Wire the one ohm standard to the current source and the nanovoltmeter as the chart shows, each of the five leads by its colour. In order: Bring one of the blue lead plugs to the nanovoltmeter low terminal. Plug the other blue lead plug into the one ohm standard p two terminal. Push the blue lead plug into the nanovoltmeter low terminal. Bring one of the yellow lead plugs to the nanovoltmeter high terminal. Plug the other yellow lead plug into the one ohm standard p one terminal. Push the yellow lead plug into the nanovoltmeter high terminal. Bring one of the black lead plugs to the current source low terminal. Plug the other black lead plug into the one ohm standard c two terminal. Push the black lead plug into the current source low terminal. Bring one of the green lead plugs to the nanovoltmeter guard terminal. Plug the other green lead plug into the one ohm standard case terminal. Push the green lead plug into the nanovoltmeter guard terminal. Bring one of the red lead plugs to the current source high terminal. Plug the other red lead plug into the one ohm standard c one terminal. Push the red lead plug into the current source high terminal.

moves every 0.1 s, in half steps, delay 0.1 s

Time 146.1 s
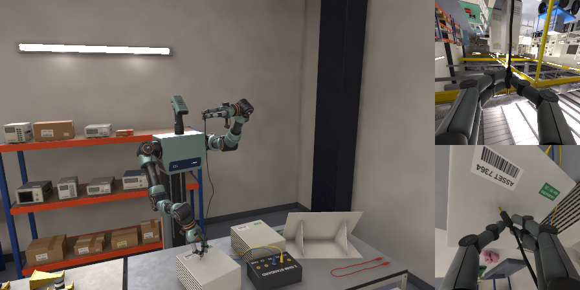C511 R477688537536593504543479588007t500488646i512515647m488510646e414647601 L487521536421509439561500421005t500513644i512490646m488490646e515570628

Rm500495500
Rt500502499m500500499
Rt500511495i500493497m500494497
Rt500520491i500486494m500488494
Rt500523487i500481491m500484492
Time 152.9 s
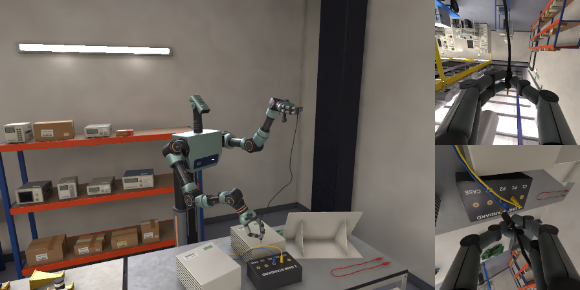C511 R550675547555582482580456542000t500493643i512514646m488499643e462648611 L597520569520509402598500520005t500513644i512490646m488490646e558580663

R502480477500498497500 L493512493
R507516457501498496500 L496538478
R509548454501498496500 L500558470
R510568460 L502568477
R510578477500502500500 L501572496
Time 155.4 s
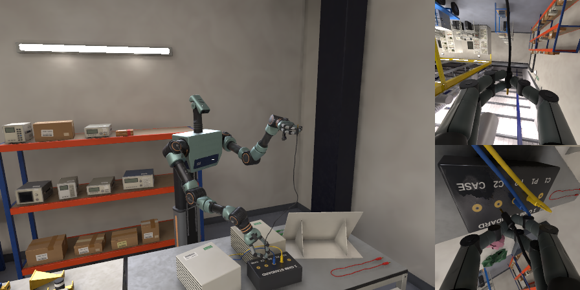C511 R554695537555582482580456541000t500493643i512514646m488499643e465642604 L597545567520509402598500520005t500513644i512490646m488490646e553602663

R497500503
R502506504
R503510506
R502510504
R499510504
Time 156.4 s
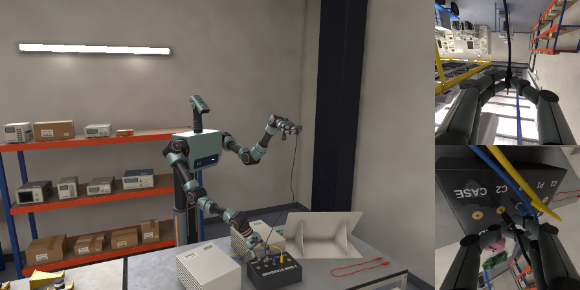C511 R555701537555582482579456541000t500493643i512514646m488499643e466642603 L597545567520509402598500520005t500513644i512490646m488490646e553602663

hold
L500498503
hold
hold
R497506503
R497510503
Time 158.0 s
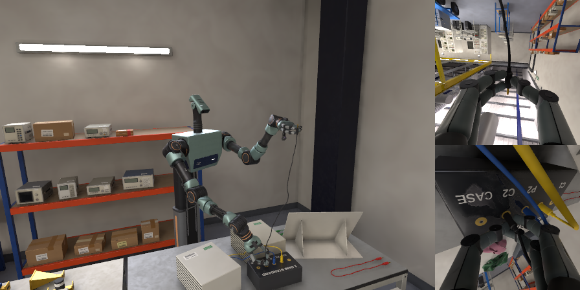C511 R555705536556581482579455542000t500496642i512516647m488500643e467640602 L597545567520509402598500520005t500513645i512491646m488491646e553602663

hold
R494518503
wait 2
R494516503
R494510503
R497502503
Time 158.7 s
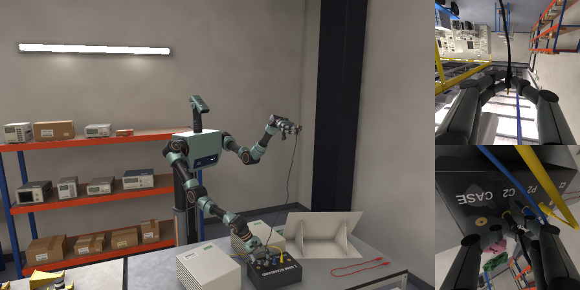C511 R555705536556581482579455542000t500496642i512517647m488500643e467640602 L597545568520509402598500520005t500513645i512491646m488491646e553602663

R499496501
R500492503
R500490503
hold
R499492501
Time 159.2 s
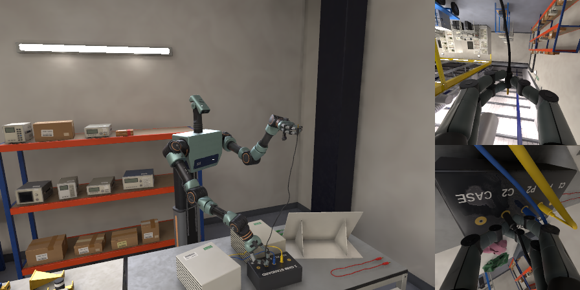C511 R555705536555582482580456541000t500495642i512516647m488500643e467640602 L597545567520509402598500520005t500513645i512491646m488491646e553602663

hold
R497496503500500500500
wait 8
Rt500513493i500481493m500493497
R500494503499500499500t500501498i500491496m500505500 L499498504
R500492503t500488502i500501499m500516503
Rt500484503i500504500m500517503
Rt500484503i500505500m500517503 L499498504
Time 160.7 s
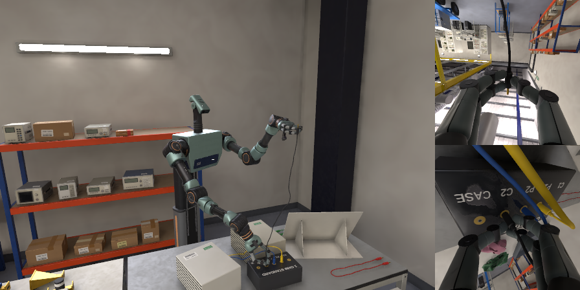C511 R555704536555582482579456542005t500489643i512516646m488508645e467641602 L597545567520509402598500520005t500513645i512491646m488491646e553602663

Rt500491501i500505500m500509501
Rt500498500i500503500
Ri500501500
Ri500499500
hold
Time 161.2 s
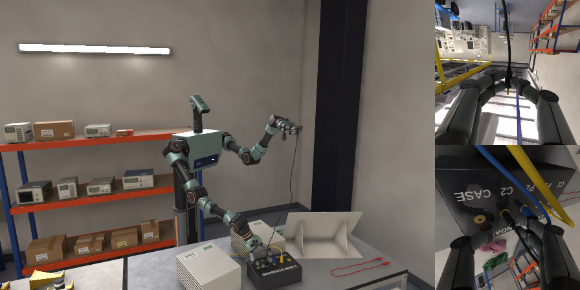C511 R555704536555582482579456542025t500478645i512521646m488520646e467640602 L597545567520509402598500520005t500513645i512491646m488491646e553602663

R499496504
R499494504
R496478513
R491456524
R487448540 L498500509501500501500
R484456553 L498504514504498504500
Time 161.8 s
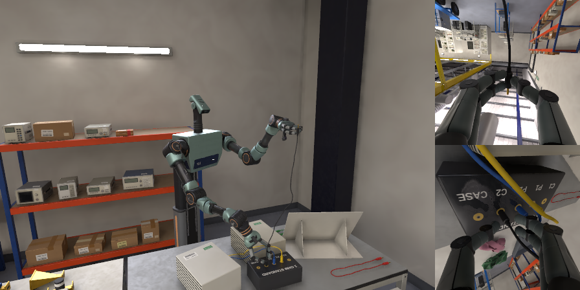C511 R554698539555582482579456542024t500479645i512519646m488520646e465643605 L597545567520509402598500520005t500513645i512491646m488491646e553602663

R475448551499500499500 L503524530516496515500
R465428535497498497500 L508550551528492529500
R452412508496496499500 L510564563537486537500
R443408480493494502500 L507568569540482539500
R425426472486492515500 L503566568537480537500
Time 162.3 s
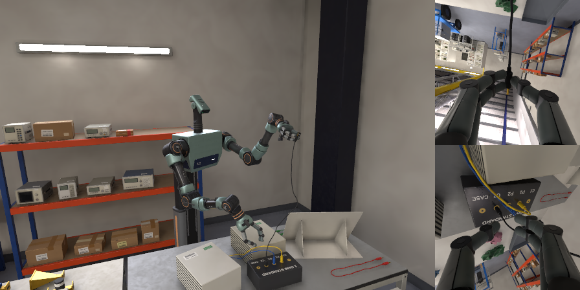C511 R545680547556580480578456544024t500479645i512520646m488520646e457651613 L599557579523534409594516529005t500513645i512491646m488491646e555603664

R404454483480492531500 L500570568533480535500
R391486500482492538500 L497570571524482536500
R384504510485492537500 L500572576516484536500
R384508510486488530500 L499572575506486535500
R381506508488482522500 L496574572497490533500t500478489i500518491m500520490
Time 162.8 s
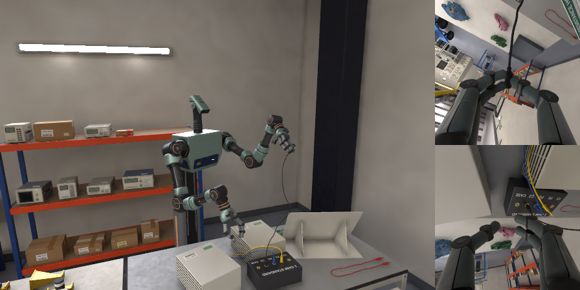C511 R518673544535589471582486555024t500479645i512520646m488520646e445654611 L599577597520560423578537550005t500513645i512491646m488491646e558609669

R380504503489480520500 L493574570493492531500
R380506503487480523500 L490572570491492530500
R394506506488484522500 L490564564491492527500
R415504506491488519500 L492552556494492521500
R449502505495492514500 L496530534498494514500
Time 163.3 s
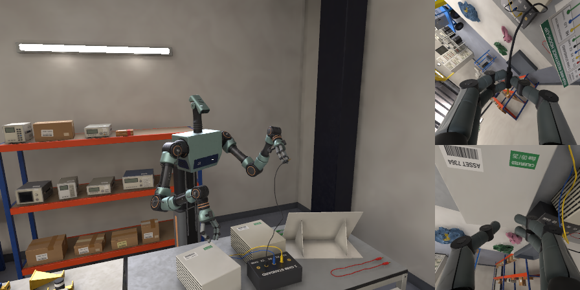C511 R487675545523591465572508569024t500479645i512520646m488520646e414653607 L597596615511559420561560552005t500513645i512490646m488491646e563629689

R479500502 L498512514499498507500
hold
hold
hold
R497498503
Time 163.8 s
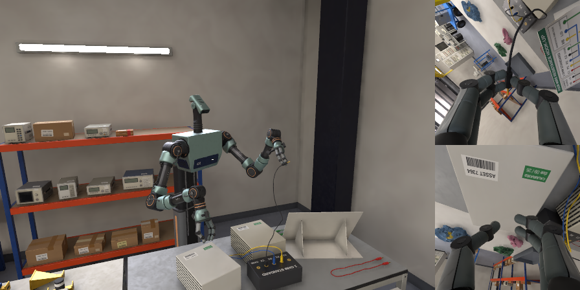C511 R483676545520591464570512570024t500479645i512520646m488520646e408650605 L597599618509559420557563553005t500513645i512490646m488491646e564633696

hold
R494498503 L496496504
R496500502
R497500500
hold
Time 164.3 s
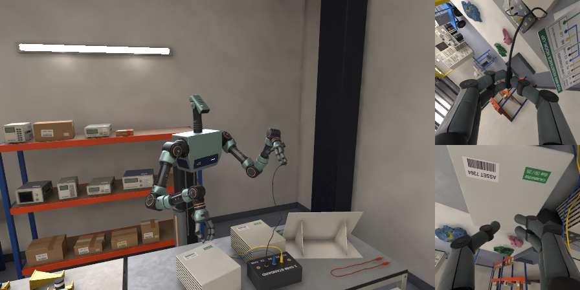C511 R482676545520591464570512570024t500479645i512520646m488520646e407650605 L596599618509559420557563553005t500513645i512490646m488491646e563633695

L499498501
hold
B498498496
B491492484
B482483469
B474475456
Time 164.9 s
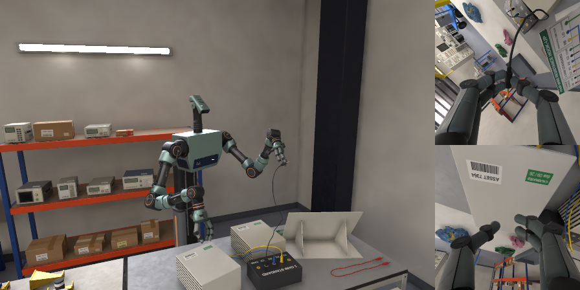C511 R479676545519591464572513569024t500479645i512520646m488520646e403650606 L594600615507559419558563552005t500513645i512490646m488491646e561633693

B467469443
B462466434
B459464430
B458463429
B459464430
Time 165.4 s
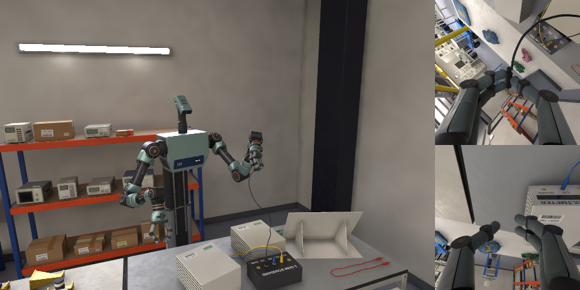C511 R419676545511591461585512552024t500479645i512520646m488520646e360650621 L546599589491559420568563538005t500513645i512490646m488491646e534633673

B462467435
B468472444
B476478458
B483484470
B492493486
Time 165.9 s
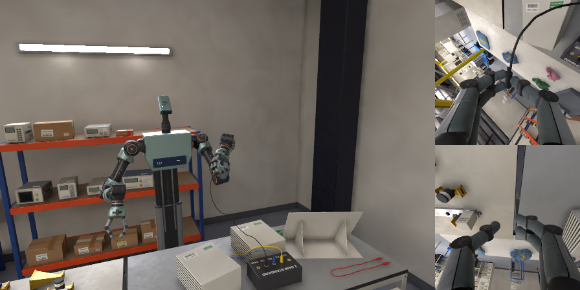C511 R361676560503591459594512532024t500479645i512520646m488520646e322650647 L495598575473559424575563522005t500513645i512490646m488491646e502633658

hold
hold
hold
hold
hold
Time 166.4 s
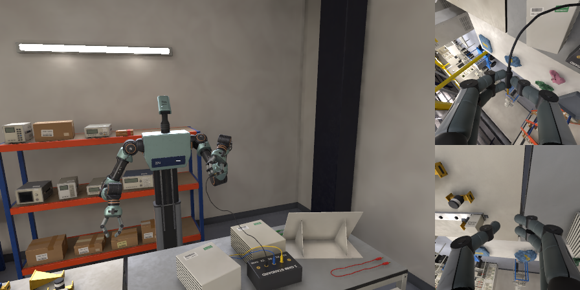C511 R358676562501591459595512529024t500479645i512520646m488520646e318650650 L493600573471559425575563521005t500513645i512490646m488491646e498633657

hold
hold
hold
hold
hold
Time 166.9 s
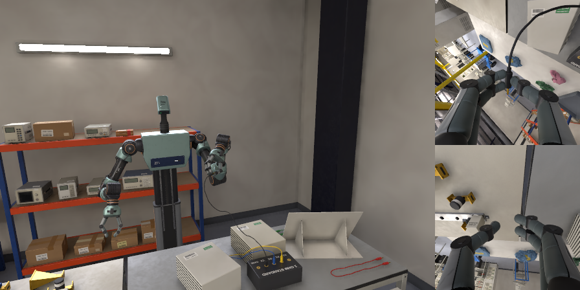C511 R356676562501591459595512529024t500479645i512520646m488520646e318650650 L491599574471559425575563520005t500513645i512490646m488491646e498633657

hold
hold
hold
L500502506
L498522522503498497500
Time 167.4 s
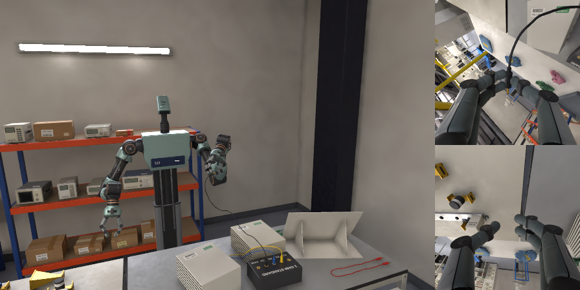C511 R356676562501591459595512529024t500479645i512520646m488520646e318650650 L491599574471559425575563520005t500513645i512490646m488491646e498633657

L495544542508498494500
L492566562511496490500
L489584578511494489500
L488592584513494489500
L490596582515494490500
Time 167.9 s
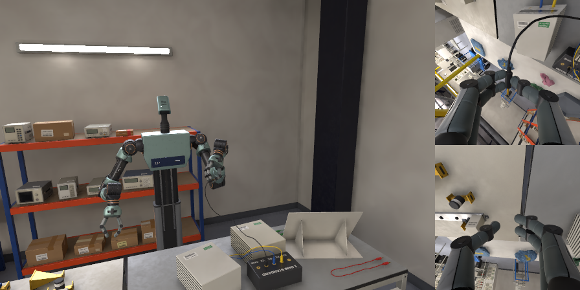C511 R357676562501591459595512529024t500479645i512520646m488520646e318650650 L489613585478566428578556527005t500513645i512490646m488491646e495643668

L495598579515494490500
L498600576518494488500
L504600571522494487500
L507604568526494488500
L513606561528492489500
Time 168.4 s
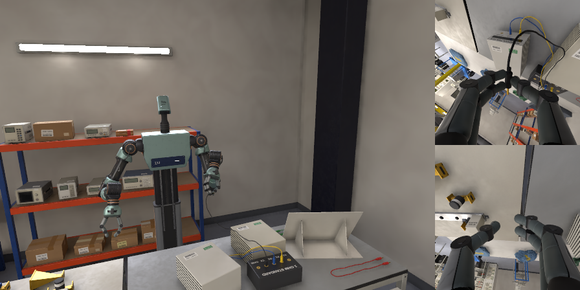C511 R357676562501591459595512529024t500479645i512520646m488520646e318650650 L488641606489578438581543539005t500513645i512490646m488491646e487657692

L518608557530492487500
L523610554531492485500
L526610548531492484500
L530612543532494482500
L529608539531496484500
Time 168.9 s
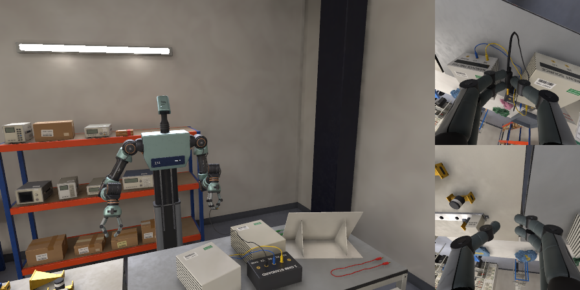C511 R357676562501591459595512529024t500479645i512520646m488520646e318650650 L494671622503592462582520554005t500513645i512490646m488491646e474662708

L525604531528502489500
L523596523522508494500
L525582515518512501500
L531576515519514507500
L542566513516514509500
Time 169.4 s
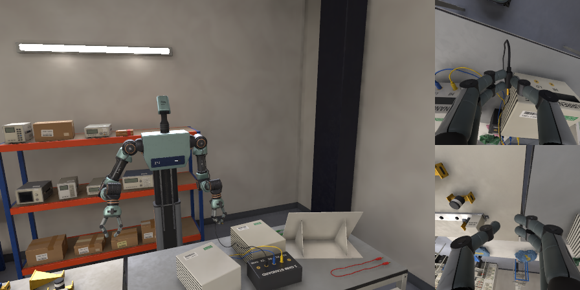C511 R356676562501591459595512529024t500479645i512520646m488520646e318650650 L500698629510598484585500553005t500513645i512490646m488491646e472662712

L552558516516516509500
L559552520516516509500
L562544523514514508500
L566538524509508506500
L566532526
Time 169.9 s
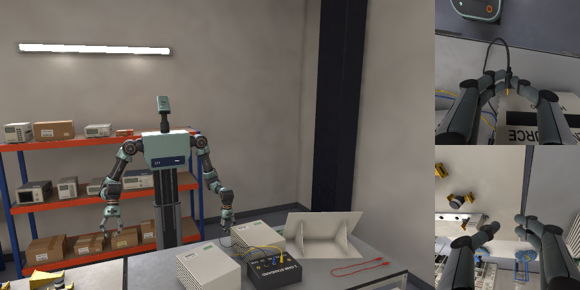C511 R357676562501591459595512529024t500479645i512520646m488520646e318650650 L514715634501600500592500540005t500513645i512490646m488491646e489659710

L558522524
L545514518
L523504508
L507500504
hold
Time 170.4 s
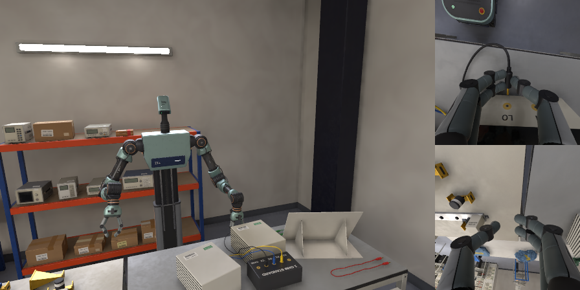C511 R357676562501591459595512529024t500479645i512520646m488520646e318650650 L528721639499600501592501539005t500513645i512490646m488491646e499655712

hold
hold
hold
L498500499
hold
Lt500477488i500517492
